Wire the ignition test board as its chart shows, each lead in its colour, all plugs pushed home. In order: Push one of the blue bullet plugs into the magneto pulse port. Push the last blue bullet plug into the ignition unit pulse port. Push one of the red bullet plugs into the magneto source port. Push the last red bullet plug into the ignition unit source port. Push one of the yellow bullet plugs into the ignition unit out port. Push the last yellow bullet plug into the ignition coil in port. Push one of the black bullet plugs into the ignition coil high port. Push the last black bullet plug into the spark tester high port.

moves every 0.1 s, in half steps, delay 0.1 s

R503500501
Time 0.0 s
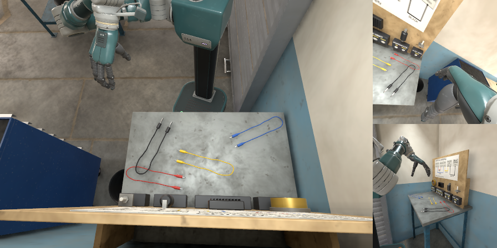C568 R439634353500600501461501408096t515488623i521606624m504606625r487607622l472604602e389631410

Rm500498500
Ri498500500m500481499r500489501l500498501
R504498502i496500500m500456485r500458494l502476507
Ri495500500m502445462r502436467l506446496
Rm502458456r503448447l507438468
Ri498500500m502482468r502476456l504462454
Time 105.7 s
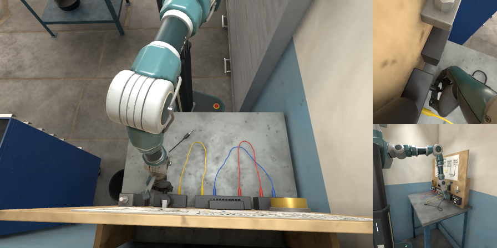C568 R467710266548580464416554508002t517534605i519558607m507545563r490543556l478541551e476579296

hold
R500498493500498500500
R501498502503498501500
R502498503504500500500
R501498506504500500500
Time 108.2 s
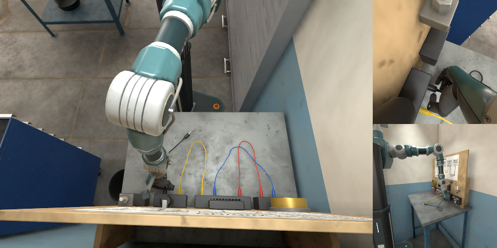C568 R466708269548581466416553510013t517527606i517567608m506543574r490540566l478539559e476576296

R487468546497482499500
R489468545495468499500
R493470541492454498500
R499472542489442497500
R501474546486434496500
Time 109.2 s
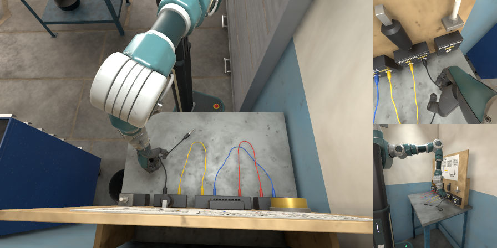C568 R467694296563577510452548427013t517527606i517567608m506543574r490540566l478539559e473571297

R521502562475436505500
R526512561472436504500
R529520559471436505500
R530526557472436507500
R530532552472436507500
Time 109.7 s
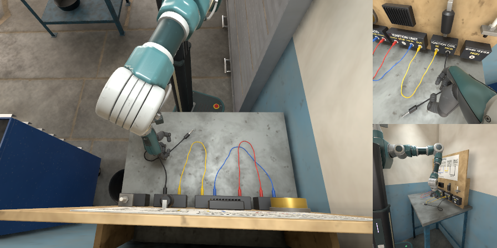C568 R473698313548584524503526403013t517527606i517567608m506543574r490540566l478539559e470581297

R529536546473436506500
R527540542473436506500
R524540537476440507500
R521536532480446505500
R517530525485458502500
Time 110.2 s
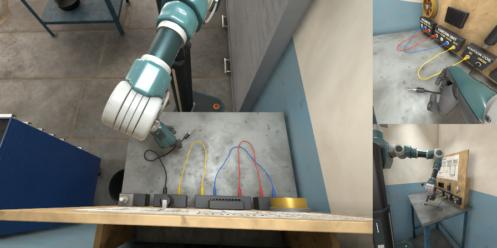C568 R479709323529592526556506417013t517527606i517567608m506543574r490540566l478539559e468593299

R511526519489470501500
R506524510492482502500
R503522505497492502500
R502512503
hold
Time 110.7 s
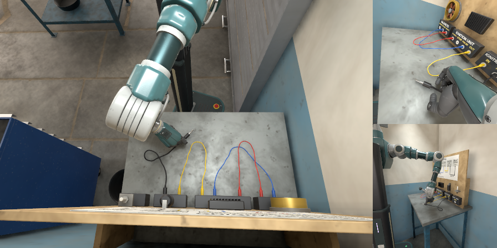C568 R480715326524594525568502427013t517527606i517567608m506543574r490540566l478539559e467598300

hold
R510506501
R521512500500502500500
R528520500
R529524502499502498500
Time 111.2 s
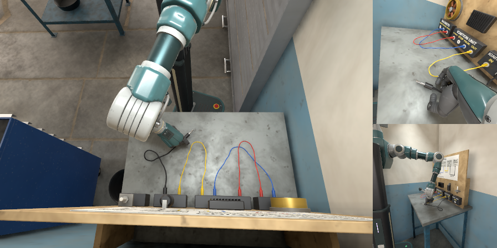C568 R483717326524594525568502426013t517527606i517567608m506543574r490540566l478539559e467600300

R521524504
R512522505
R506516503
R505510504
R501504502
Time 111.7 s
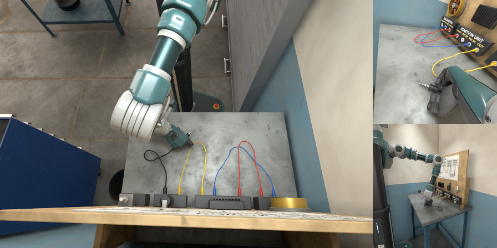C568 R486723326525594525567502426013t517527606i517567608m506543574r490540566l478539559e466605301

hold
R501500502
hold
Rt500503500i500497500
Rt500505500i500495500
R501498502
Ri501495500
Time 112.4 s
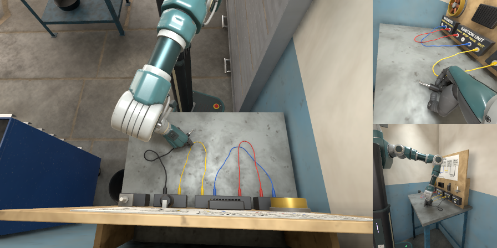C568 R486723326525594525567502426007t517531606i518563608m506543574r490540566l478539559e466605301

Ri501495500
Rt500501500i500495500
Ri500499499
Rt501505497i501494496m500500499r500500499l501500499
Rt502512494i503488493m500500497r500500497l501500498
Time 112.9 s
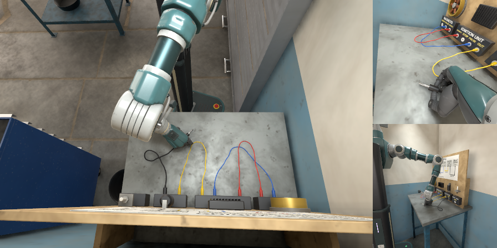C568 R486723326525594525567501426004t517532606i518560607m506543574r490540566l479539559e466605301

Rt502516491i503484490l501500497
Rm500500497r500500497
Rt502517491i501484491m500500497r500500497l501500498
Rm500500497r500500497l501501498
Rm500500497r500500497l500500498
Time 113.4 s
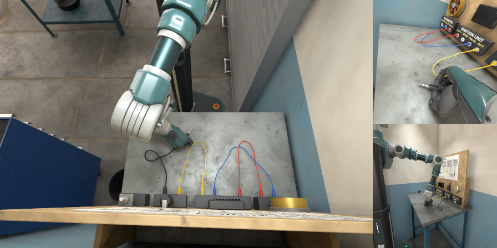C568 R486723326525594525567501426001t517534605i520558607m506543569r490540561l479539555e466605301

Rm500500497r500500497l500500498
hold
Rm500500497r500501497l500501498
R501498502
R501486502
R500472500501502502500m500501499r499501499l500501499
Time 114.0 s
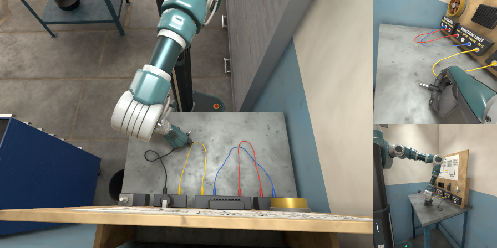C568 R486722326525594525567501426001t517534606i519558607m506544564r491541557l479540552e466604301

R495462496501514502500
R491456492503526501500
R484456488503538501500m500501499r500502499l500501499
R478458482504546500500
R473460476504556500500
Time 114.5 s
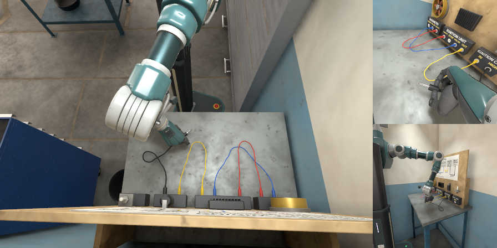C568 R483710323530593519545504411002t517534606i519558607m506545563r490543556l478542551e467595299

R468460472504564500500
R464462470504566500500
R462466466504566500500
R458472462503568501500
R453478458502568499500
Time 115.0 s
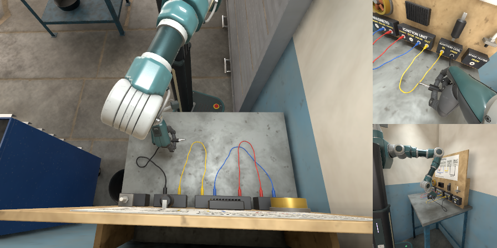C568 R473701313536593502484508402002t517534606i519558607m506545562r490543556l478542550e469587298

R450486457502566499500
R449494455501566502500
R448500458503568501500
R448504458503568501500
R447508459504566500500
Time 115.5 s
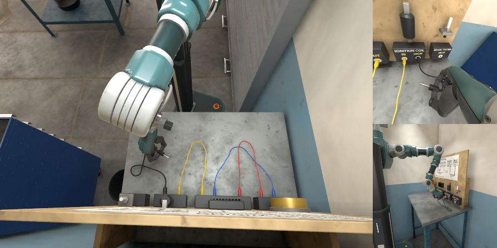C568 R458700300530593481429509430002t517534606i519558607m506545562r490543556l478542550e471581297

R446512462504566500500
R446514466505568497500e495484503
R447516468504566495500
R453518470504560495500
R457518474504554495500
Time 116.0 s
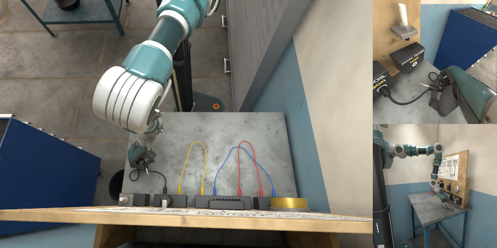C568 R443704290518593469402514484002t517534606i519558607m506545562r490543556l478542550e471578297

R470518476504542495500
R480516477502528496500
R490514478502514499500
R496512481t503517490
R500508491
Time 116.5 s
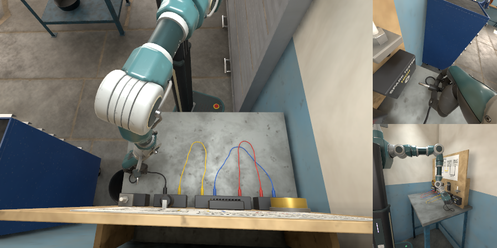C568 R438709283513594467402516508002t517534606i519558607m506545562r490543556l478542550e471580297

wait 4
R501498502
hold
R500498500
R502500492500502500500
R503502482500504500500
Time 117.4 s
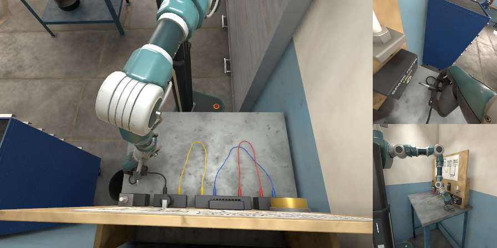C568 R438709282513594468402516507002t518534606i519558607m506545562r490543556l478542550e471581297

R503502477500504500500
R504502479
R501500486500502500500
R500498491
R500498491
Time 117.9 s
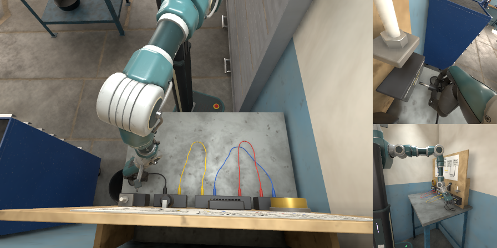C568 R438710277512594468402516510002t518534606i519558607m506545562r490543556l478542550e471581297

R500498493
R500498493
R500498491
hold
hold
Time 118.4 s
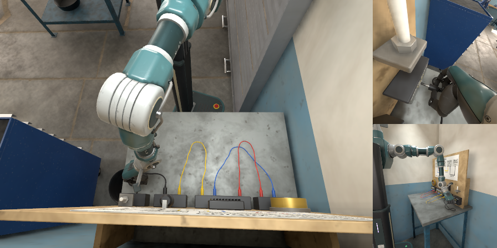C568 R438710273512594467402516510002t518534606i519558607m506545562r490543556l478542550e471581297

hold
hold
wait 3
R500498493
R501498481
R500498472498500501500
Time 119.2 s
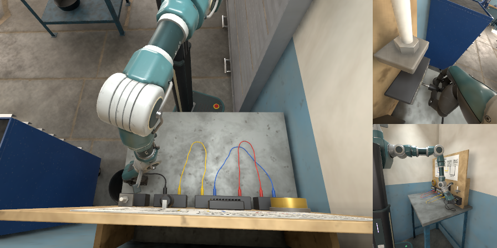C568 R438710273512594468402516510002t518534605i519558607m506545562r490543556l478542550e471581297

R499498466496500500500
R501498469494500501500
R501498469491498500500
Rt505516491
hold
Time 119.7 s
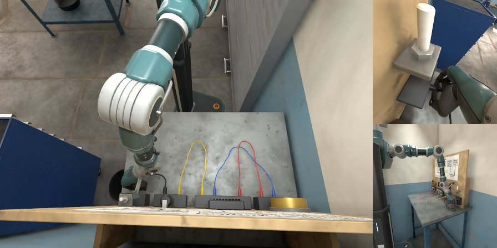C568 R438710267512593464402517510002t517535605i519559607m506545562r490543556l478542550e471583297

hold
R501496495503500501500
R503496501505500501500
R503496505504500500500
R503496505504500500500
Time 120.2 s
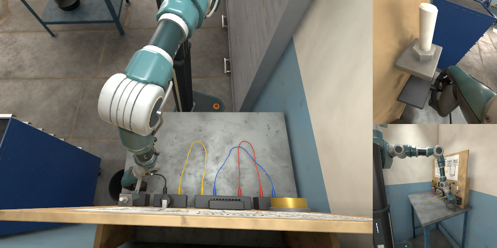C568 R438710268512593466402516510002t518534605i519558607m506545562r490543556l478542550e471582297

R503498505
hold
hold
Rt501509496i501491496
Rt499500500i500499500
R502498503t500499500i500501500
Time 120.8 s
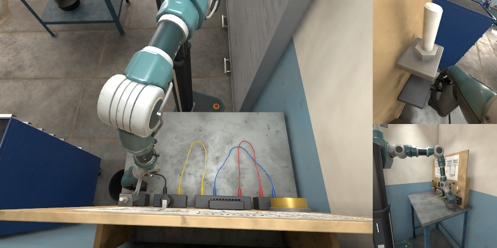C568 R438710268512594468402516510003t519534606i519559608m506545562r490543556l478542550e471582297

Rt500498500i500501499
Rt500497501i500501499
Rt500497501i500502499
Rt499492501i498509500m500499504r500499504l500499503
Rt499493500i498511500m500498507
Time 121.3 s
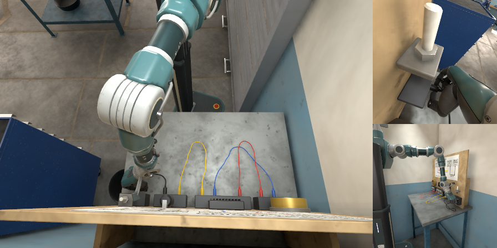C568 R438710268512594468402516510010t518529607i519564608m506545563r490543556l478542551e471582297

Rt499495499i498507500m500499508r500498507l501498506
Ri499502500m500500507l500499503
Rm500500505r500501503l501498503
Ri500499500r500500502l501499503
Rr500500502
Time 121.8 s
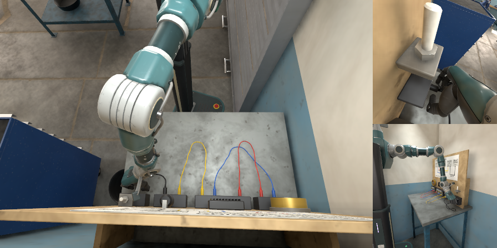C568 R438710268512594468402516510018t517524606i517571608m506543573r490542563l479539557e471582297

hold
R500494509r500499501l500500501
R499486519r500499501l500500501
R499474531500498500500
R502462540498494501500
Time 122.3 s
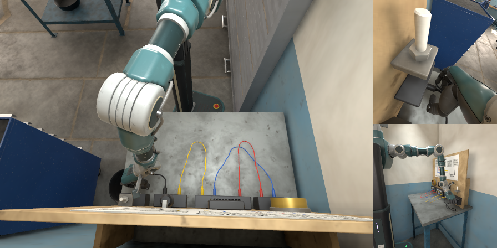C568 R438707271512594468402516510018t517524606i517570608m506543574r490540566l479539559e471579297

R513452548499488498500
R528442553498480497500
R539430561496470493500
R552422567494460490500e486426524
R555422568492456486500
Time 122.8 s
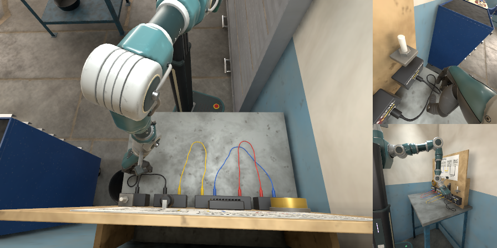C568 R447690286523592469403520487018t517524606i517570608m506543574r490540566l479539559e471561300

R552430562492458482500
R544444553492466482500
R534458540493474483500
R526470529495482487500
R518478520497488490500
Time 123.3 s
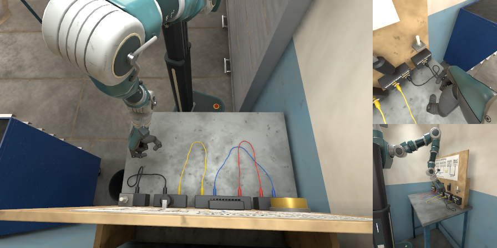C568 R459676299545585473414532460018t517524606i517570608m506543574r490540566l479539559e467550307

R512486514497492495500
hold
hold
hold
hold
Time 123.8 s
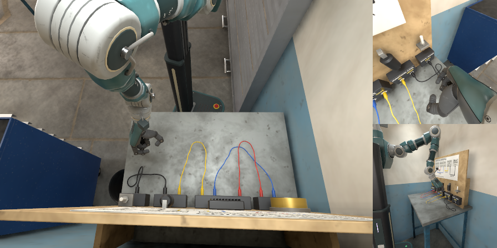C568 R460674300548584473417534456018t517524606i517570608m506543574r490540566l479539559e467549308

hold
R503500501
hold
hold
R501500502
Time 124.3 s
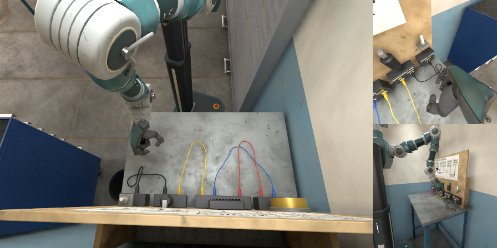C568 R460674300548584474417534456018t517524606i517570608m506543574r490540566l479539559e467549307

hold
hold
hold
hold
hold
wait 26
done
